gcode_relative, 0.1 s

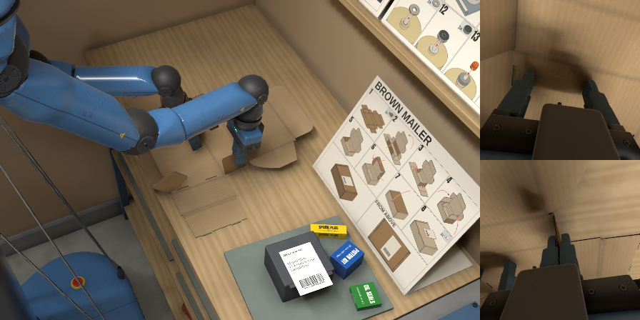R 560 -95 54, -15 1 -99, 0 -100 -1, 7. L 488 66 17, 23 1 -97, 4 -100 0, 73. Base. Camera 95 -1051 1255, 29 59 -75, 90 -43 1

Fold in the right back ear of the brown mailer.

T1 G91 G1 X-6.2 Y-0.2 Z2.6 A0.1 B-3.2 C-0.2 S6.0
T2 G91 G1 X0.0 Y0.0 Z0.0 A0.0 B0.0 C0.0 S73.5
M100 (base) -0.1 -0.1 -0.1
